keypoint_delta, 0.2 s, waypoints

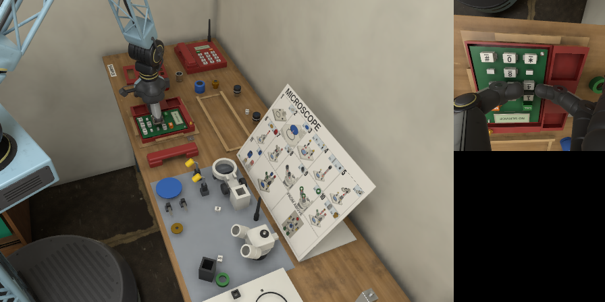R -218 894 1012, -2 100 6, -39 -6 92, 16, tips 0 -21 158, 30 121 161, 0 19 160, -30 121 160. Base. Camera 933, 4 72 69, 100 -5 0

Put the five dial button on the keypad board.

R502473491501500492500501501t500499500i500504497m500500500r500504497 B500500500
